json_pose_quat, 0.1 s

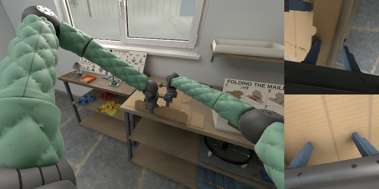R 861 335 775, 0 0 -100, 99 17 0, 94. L 694 371 821, 37 6 -93, -91 -16 -38, 48. Base. Camera 132 58 1325, 69 50 -52, 58 -81 0
{"right": {"position": [0.861, 0.335, 0.775], "rotation": [0.000, -0.646, -0.764, 0.000], "gripper": 0.094}, "left": {"position": [0.694, 0.371, 0.821], "rotation": [0.146, -0.750, 0.633, -0.123], "gripper": 0.048}, "base": [0.000, 0.000, 0.000]}

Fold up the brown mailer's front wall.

{"right": {"position": [0.861, 0.335, 0.766], "rotation": [0.000, -0.646, -0.764, -0.001]}, "left": {"position": [0.726, 0.379, 0.803], "rotation": [0.135, -0.752, 0.635, -0.111]}}
